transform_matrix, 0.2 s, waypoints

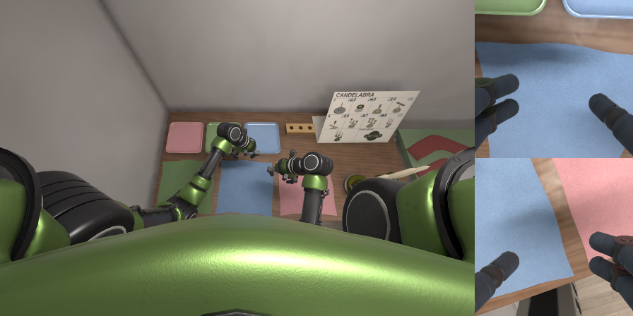R 290 -193 186, -1 -2 -100, -32 -95 2, 59, tips 0 -38 145, 12 38 146, -12 37 147. L 411 -36 134, -1 2 -100, -7 -100 -2, 59, tips 0 39 145, 12 -37 146, -12 -37 146. Base. Head 0 69. Camera 88 0 937, 36 0 -93, 0 -100 0
right matrix: 0.949 -0.315 -0.007 0.290 -0.315 -0.949 -0.017 -0.193 -0.002 0.018 -1.000 0.186; gripper: 0.059; thumb: 0.000 -0.038 0.145; index: 0.012 0.038 0.146; middle: -0.012 0.037 0.147
left matrix: 0.998 -0.070 -0.008 0.411 -0.069 -0.997 0.022 -0.036 -0.010 -0.021 -1.000 0.134; gripper: 0.059; thumb: 0.000 0.039 0.145; index: 0.012 -0.037 0.146; middle: -0.012 -0.037 0.146
base: 0.000 0.000 0.000
head: -0.002 1.199

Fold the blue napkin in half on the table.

right matrix: 0.978 -0.209 -0.006 0.246 -0.209 -0.978 -0.017 -0.161 -0.002 0.018 -1.000 0.158; index: 0.012 0.037 0.147
left matrix: 0.998 -0.061 0.000 0.412 -0.061 -0.998 0.013 -0.046 -0.001 -0.013 -1.000 0.090; middle: -0.012 -0.038 0.146
